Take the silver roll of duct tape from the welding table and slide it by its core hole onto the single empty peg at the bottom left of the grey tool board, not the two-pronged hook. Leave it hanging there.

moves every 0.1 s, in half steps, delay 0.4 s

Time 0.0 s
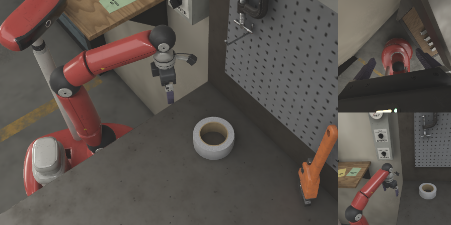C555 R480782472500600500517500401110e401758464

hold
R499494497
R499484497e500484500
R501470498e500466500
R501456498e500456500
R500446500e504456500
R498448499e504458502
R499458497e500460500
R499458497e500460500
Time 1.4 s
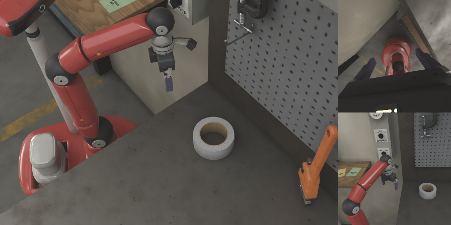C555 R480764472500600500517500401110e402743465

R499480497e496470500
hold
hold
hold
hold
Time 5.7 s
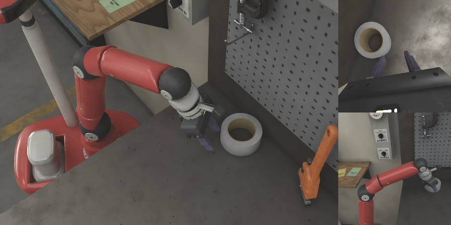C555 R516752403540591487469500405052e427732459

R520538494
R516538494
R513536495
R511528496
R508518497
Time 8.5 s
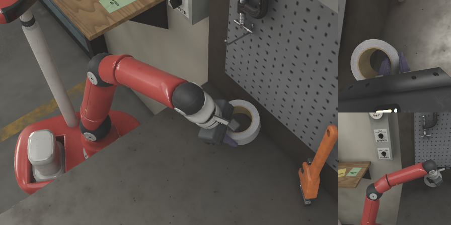C555 R528750402555583504462528412022e436734454

R478448505528512478500
R477448507528512478500
R477448507530510479500
R476448504529510480500
R476448504527512480500
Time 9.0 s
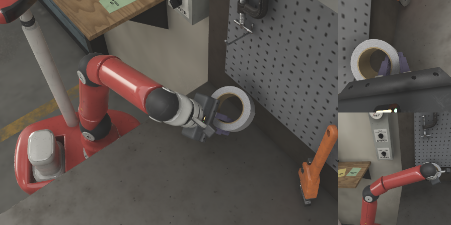C555 R522736404572567519463560429022e428732454

R476448504528512478500
R475446506528510478500
R476448504528510478500
R477444502530510479500
R479438503530512479500
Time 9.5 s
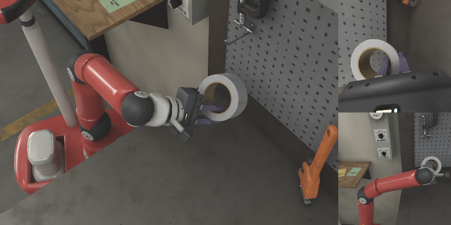C555 R517723405584548525469581450022e422731456

R487432505527512480500
R492422507525510481500
R499420506521508483500
R504428506518506486500
R506446505513504491500
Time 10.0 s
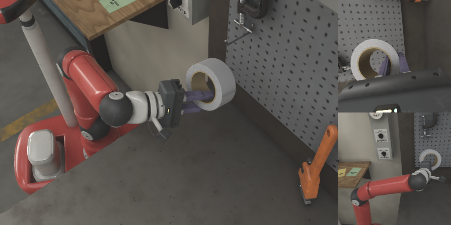C555 R511707406595520525484597480022e414730460

R505466503508504493500
R502484501
hold
hold
hold
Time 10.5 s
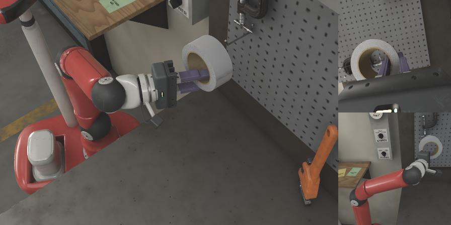C555 R511689407598505521495600497022e415730459

R504498506
R512498512
R525500523
R536502532
R543500536
R544500534
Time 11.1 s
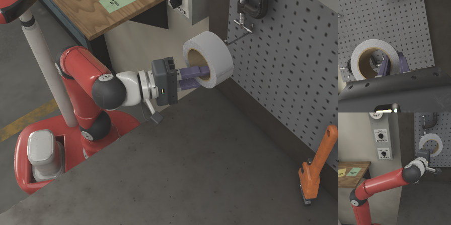C555 R512688408598504520497600497022e414730459

R544502534
R540506532
R526514521
R512520512
R503520504
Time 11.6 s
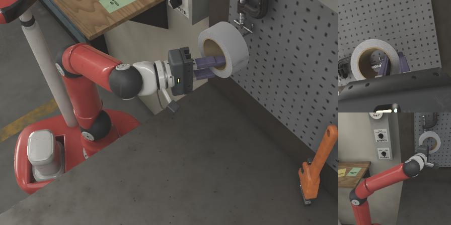C555 R522689415598504520496600497022e415730460

R499518502
R500514500
R500508500
hold
R497500501
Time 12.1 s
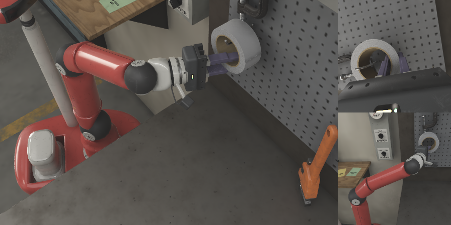C555 R528693421598504520497600497022e414730462

hold
hold
R498498499500500500528
hold
hold
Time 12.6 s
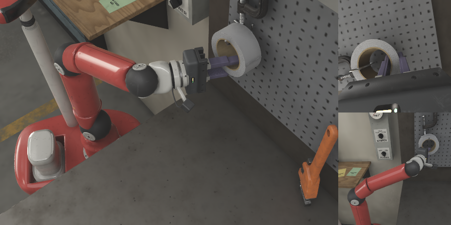C555 R528696421598504520496600497022e413730462

hold
hold
hold
R493500497
R482500491
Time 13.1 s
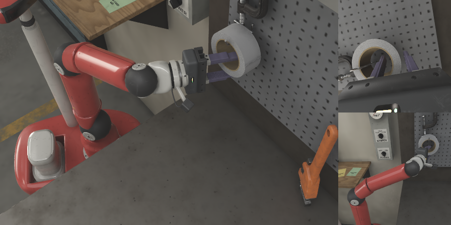C555 R528695421598504520496600497050e413730462

R466498482
R456496477
R448498474
R444500474500500500540
R437502475500500500540
R430504476500500500540
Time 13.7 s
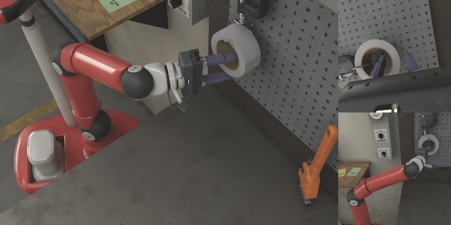C555 R523696418598504520496600497050e410730463

R433504477500500500540
R443504480
R460504486
R476502491
R488500497
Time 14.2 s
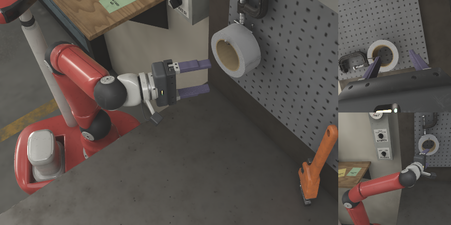C555 R507696411598504520497600497091e404730465

hold
hold
hold
hold
hold
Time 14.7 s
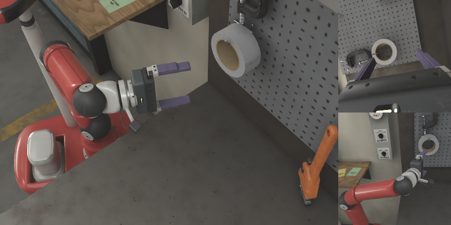C555 R499697408598504520497600497110e402730465

R503502499
hold
hold
hold
hold
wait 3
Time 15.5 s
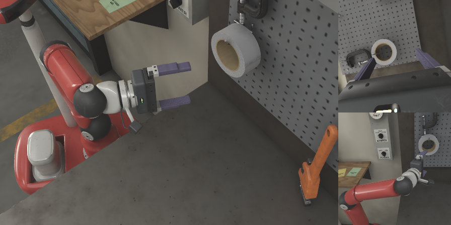C555 R499697408598504520497600497110e402730465

hold
hold
hold
hold
hold
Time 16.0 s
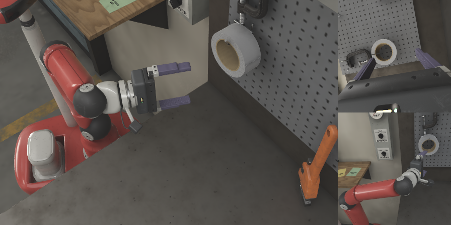C555 R499697408598504520497600497110e402730465

done
